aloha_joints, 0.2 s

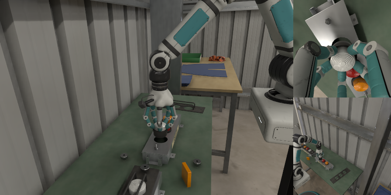R joints -17 21 115 0 44 96, 513 142 109, 1 0 -100, 20 -98 0, 41, tips 0 -28 147, 28 -9 146, 17 25 147, -17 23 147, -26 -8 146. Torso joints 692. Base. Camera 338 824 490, 29 -89 -35, -95 -30 -4
[-0.303, 0.365, 2.008, -0.005, 0.763, 1.680, 0.26, 0.000, -0.028, 0.147, 0.028, -0.009, 0.146, 0.017, 0.025, 0.147, -0.017, 0.023, 0.147, -0.026, -0.008, 0.146, 0.692, 0.000, 0.000, 0.000]

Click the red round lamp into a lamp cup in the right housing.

[-0.303, 0.376, 2.010, -0.005, 0.749, 1.681, 0.17, 0.000, -0.011, 0.139, 0.006, -0.003, 0.136, 0.004, 0.005, 0.136, -0.002, 0.005, 0.136, -0.006, 0.000, 0.136, 0.692, 0.000, 0.000, 0.000]
